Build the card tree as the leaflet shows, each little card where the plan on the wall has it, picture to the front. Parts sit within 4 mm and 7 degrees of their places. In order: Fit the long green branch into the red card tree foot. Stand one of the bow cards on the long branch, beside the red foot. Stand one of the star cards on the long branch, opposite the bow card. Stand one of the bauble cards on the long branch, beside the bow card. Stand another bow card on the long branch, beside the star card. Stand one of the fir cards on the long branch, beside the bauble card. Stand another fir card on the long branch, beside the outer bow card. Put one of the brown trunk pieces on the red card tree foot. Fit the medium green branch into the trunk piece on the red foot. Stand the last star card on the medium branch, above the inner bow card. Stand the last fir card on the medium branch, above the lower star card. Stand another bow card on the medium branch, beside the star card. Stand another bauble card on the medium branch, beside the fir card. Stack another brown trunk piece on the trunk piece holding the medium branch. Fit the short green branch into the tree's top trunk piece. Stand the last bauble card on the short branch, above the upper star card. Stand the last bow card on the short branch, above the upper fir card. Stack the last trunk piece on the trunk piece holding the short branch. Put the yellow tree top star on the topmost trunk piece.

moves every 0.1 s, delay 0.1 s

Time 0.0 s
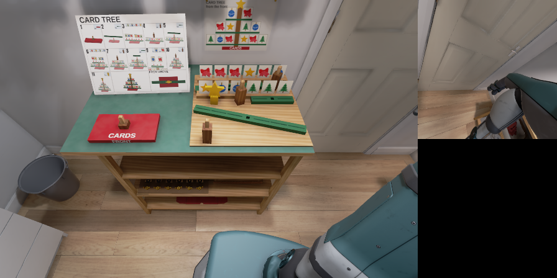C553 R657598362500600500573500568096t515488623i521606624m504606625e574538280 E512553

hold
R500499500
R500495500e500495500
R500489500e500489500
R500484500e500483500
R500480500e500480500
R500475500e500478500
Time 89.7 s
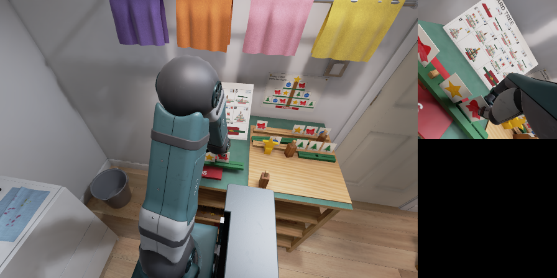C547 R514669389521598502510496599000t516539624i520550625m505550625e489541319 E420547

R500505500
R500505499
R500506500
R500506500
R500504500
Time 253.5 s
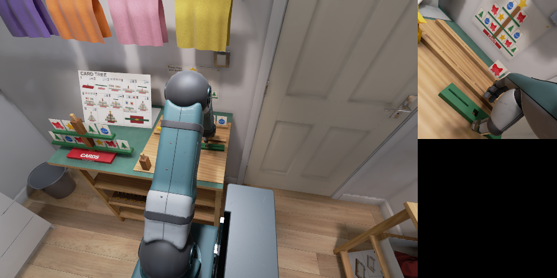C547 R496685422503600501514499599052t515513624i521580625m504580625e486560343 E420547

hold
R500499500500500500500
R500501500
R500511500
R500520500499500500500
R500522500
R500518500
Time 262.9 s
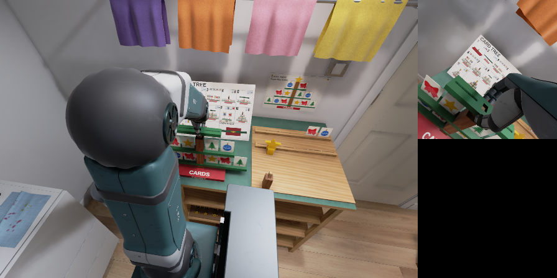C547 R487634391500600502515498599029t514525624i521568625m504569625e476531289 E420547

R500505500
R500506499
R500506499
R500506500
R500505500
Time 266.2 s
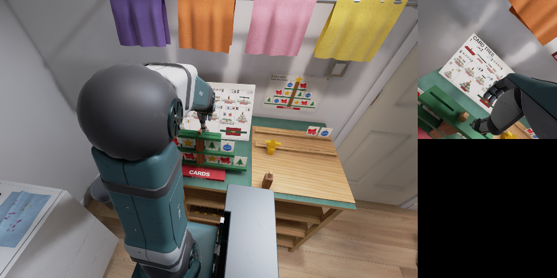C547 R495629397502600501518499598048t515515624i521579626m504579625e477531292 E420547

R542514532500502496500
R542516532500502496500
R543517533500501496500
R542517532500501496500
R542516532500500496500
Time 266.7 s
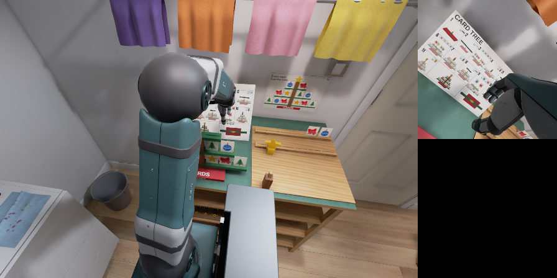C547 R514636413508600500521499598048t515515624i521579626m504579625e485537312 E420547

R542516532500500496500
R542517532500500496500
R542517532500500496500
R542516532500499496500
R542516533499499496500
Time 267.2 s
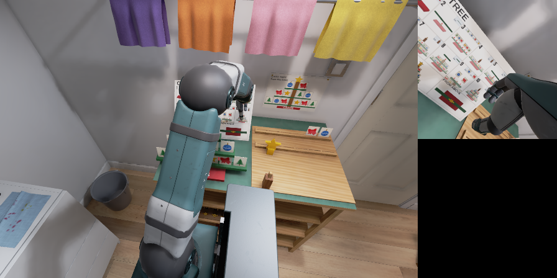C547 R538645431515599498521499598048t515515624i521579626m504579625e496550330 E420547

R541517533499499496500
R541517532500499496500
R541516532500498496500
R538515530500498496500
R530513525500498497500
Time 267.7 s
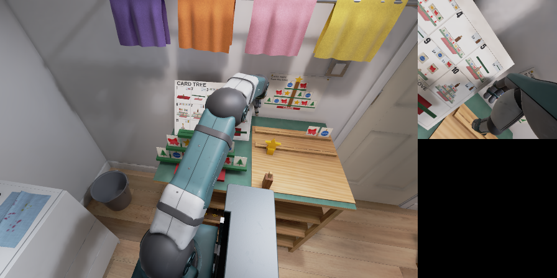C547 R559653448521598495519501598048t515515624i521579626m504579625e507571345 E420547

R521508516501499498500
R511503507
R503501502501500499500
hold
hold
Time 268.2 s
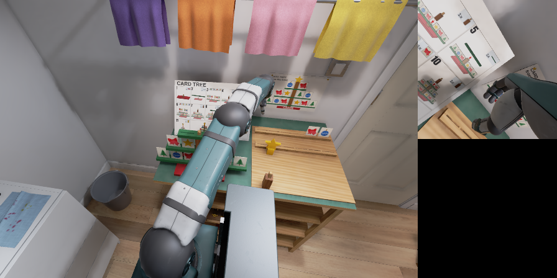C547 R567656454523597495518500598048t515515624i521579626m504579625e512586351 E420547

B498500500
B492500500
B482500501
B471500501
B461500501
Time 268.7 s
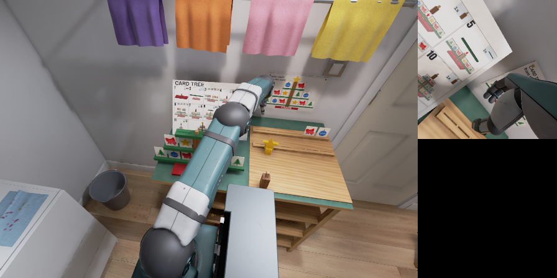C547 R567656454524597496518500598048t515515624i521579626m504579625e511586351 E420547

B452500501
B445500502
B438500502
B434500502
B430500502
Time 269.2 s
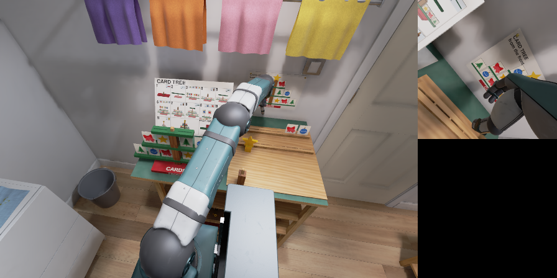C547 R567656454524597496518500598048t515515624i521579626m504579625e509586351 E420547

B429500502
B430500502
B434500502
B438500502
B443500502
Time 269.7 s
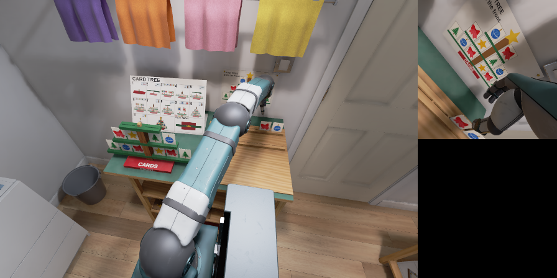C547 R566656454524597496518500598048t515515624i521579626m504579625e509586351 E420547

B451500502
B460500502
B470500501
B480500500
hold
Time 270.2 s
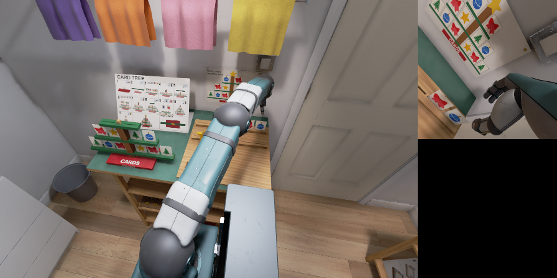C547 R566656454523597496518500598048t515515624i521579626m504579625e511586351 E420547

hold
hold
hold
hold
hold
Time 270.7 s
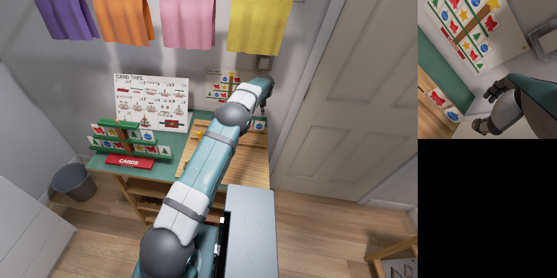C547 R567656454524597496518500598048t515515624i521579626m504579625e512586351 E420547

hold
hold
hold
R500510500t500511500i500489500m500489500
R501522499t500513500i500488500m500488500
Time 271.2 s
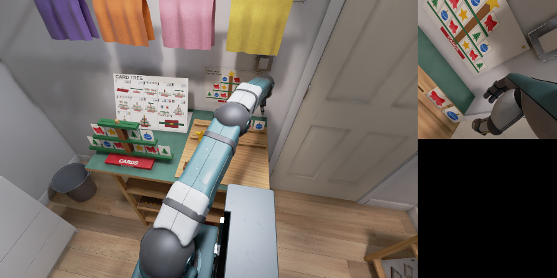C547 R567656454524597496518500598048t515515624i521579626m504579625e512586351 E420547

R502535499t500512500i500487500m500488500
R503540499t500503499i500497499m500499499
R502541499t501509498i500494498m500497499
R501536499500499499500t500501500i500497500m500499500
R500527499t500507498i500493499m501496499
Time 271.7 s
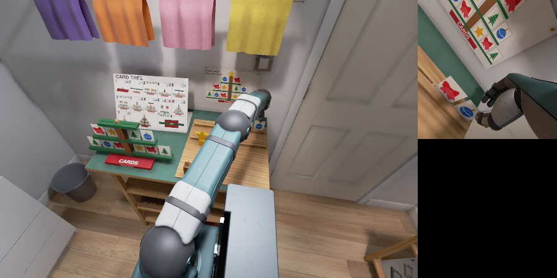C547 R568673453524597495518500598023t516529624i521565625m504567625e514594353 E420547

R500518500t501512497i500491498m501495499
R500509500t500501500i499500500m500500501
Rt500504499i500499499m500499500
Rt499491503i500507502m500501501
hold
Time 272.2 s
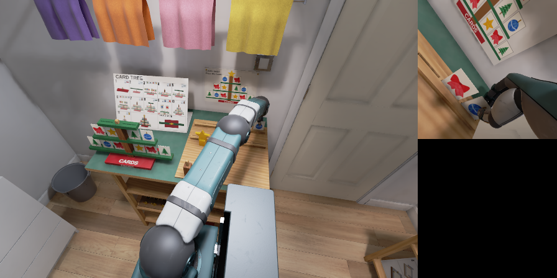C547 R568682453525597496517500599010t516536622i521559624m504563625e514599353 E420547

Rt499499502i500500502m500496501
Rt500504500i500496500
Rt500506500i500494500m500495500
Rt500506500i500494500m500494500
Ri500495500m500494500
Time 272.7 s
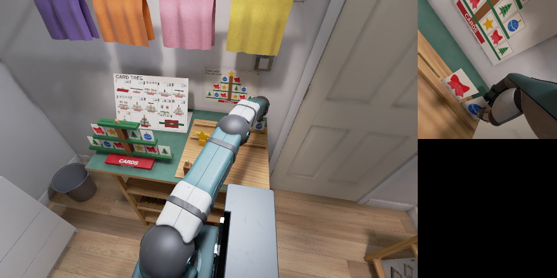C547 R568681453525597496517500599009t515535624i521559625m504559626e514599354 E420547

Rt500505500i500494500m500494500
R499498499m500497500
R497488496t500506498i500496498m500498499
R494476491t501511496i499493497m500497498
R488468480501500500500t502516493i499490495m500495496
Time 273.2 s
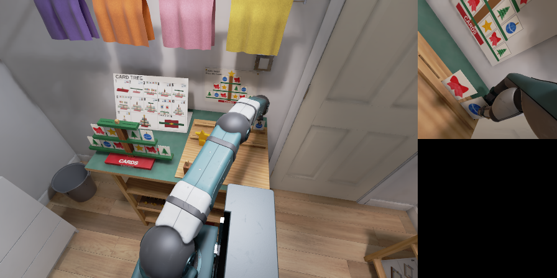C547 R567680453525597496517500599000t515540625i521553626m504553626e514596353 E420547

R481466470m500495497
R477465464i499489496m500494498
R476466462500500500500
R476467461500500500500t501514495
R476468461500500500500
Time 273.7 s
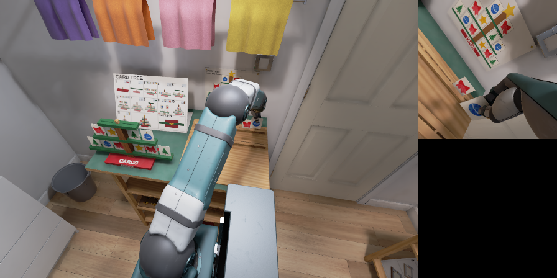C547 R557661436525597498517498599000t515541624i520552625m504552625e508568342 E420547

R476468462500500501500
R476467462500500501500
R476467462
R476467461500500500500
R476468462500500500500
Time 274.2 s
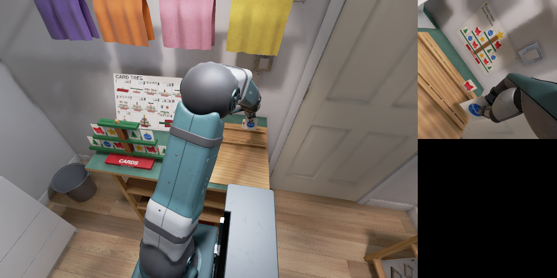C547 R544644416525597500516496599000t515541624i520552625m504552625e497546324 E420547

R477467463500500500500
R476467463500500500500
R476467462500500500500
R476467462500499500500
R477469464
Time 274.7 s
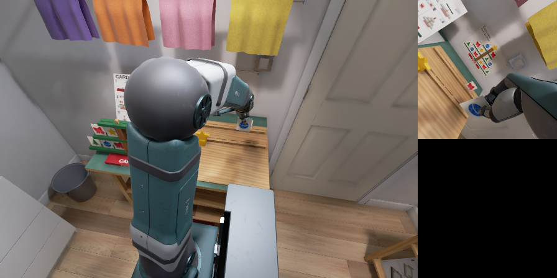C547 R533628399526597502515494599000t515541624i520552625m504552625e485533300 E420547

R481475471500500501500
R487481478500500501500
R493489489
hold
R500500500
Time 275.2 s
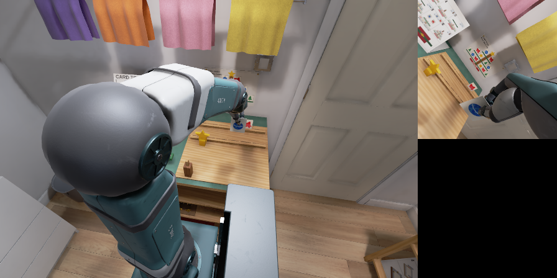C547 R524617385526597504514493599000t515541624i520552625m504552625e476530282 E420547

hold
hold
B504500500
B511500500
B520500499
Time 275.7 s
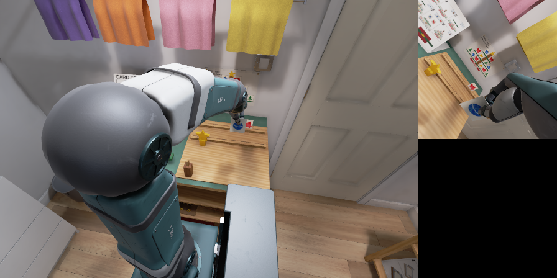C547 R524617385525597503515493599000t515541624i520552625m504552625e475530282 E420547

B528500499
B536500499
B543500499
B549500499
B555500498
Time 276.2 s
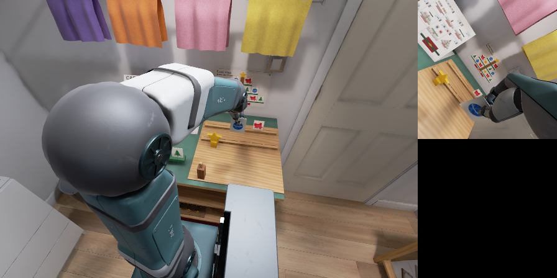C547 R524617385525597503515493599000t515541624i520552625m504552625e478530281 E420547

B561500498
B566500498
B569500499
B571500499
B573500498
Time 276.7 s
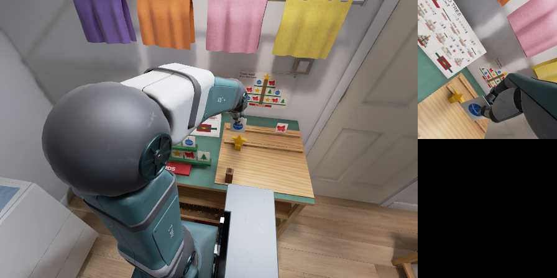C547 R524617385526597503515493599000t515541624i520552625m504552625e476530282 E420547

B575500498
B574500498
B573500498
R501500500 B570500498
B567500499
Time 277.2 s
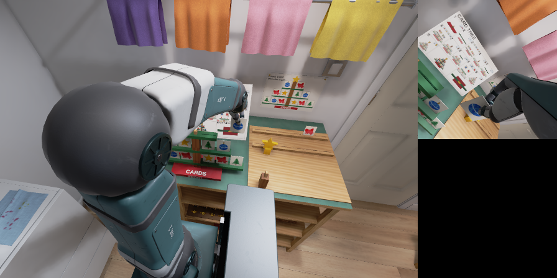C547 R524617385526597503515493599000t515541624i520552625m504552625e479530281 E420547

B564500499
B558500499
B552500498
B546500499
B540500499
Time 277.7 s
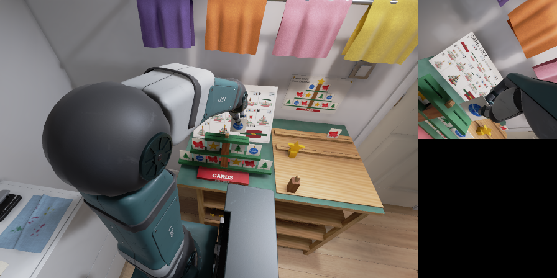C547 R524617385526597503515493599000t515541624i520552625m504552625e478530281 E420547

B532500499
B524500499
B516500500
Rt500515494i500491496m501495497
hold
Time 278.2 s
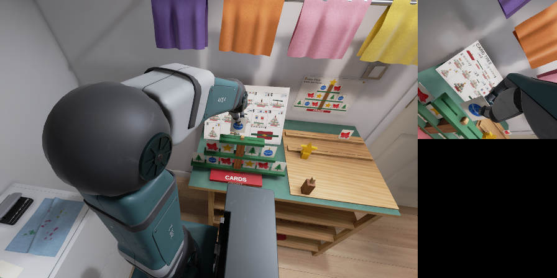C547 R524617385526597503515493599000t515541624i520552625m504552625e476530282 E420547

hold
hold
hold
hold
hold
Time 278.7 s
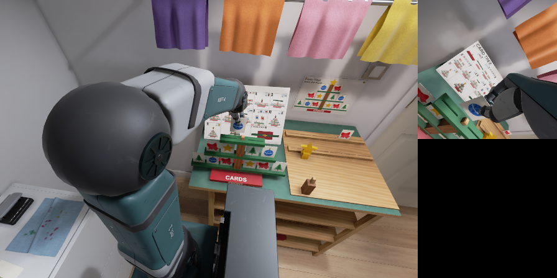C547 R524617385526597503515493599000t515541624i521552625m505552625e476530282 E420547

hold
hold
R489503501500498501500
R481507502499497502500
R482511502499497501500
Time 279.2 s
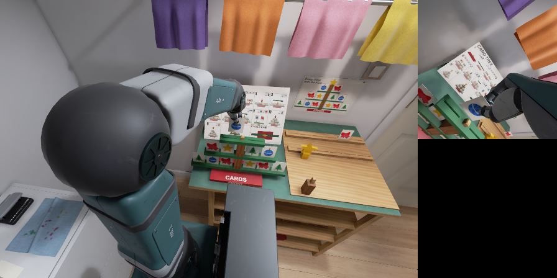C547 R521618385525597503513493599000t515541624i521552625m505552625e475530282 E420547

R489513502499498501500
R495511502
R498507501
hold
R499501500
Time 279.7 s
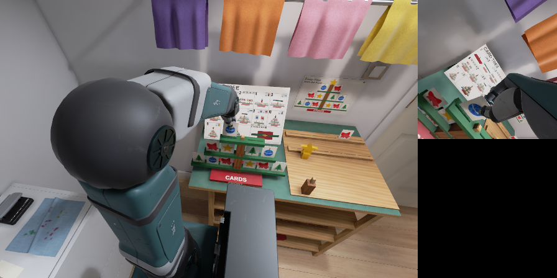C547 R517623386523597503511495599000t515541624i521552625m505552625e476530283 E420547

hold
R500500500
hold
R500502499501500500500
R499504499
R499505500
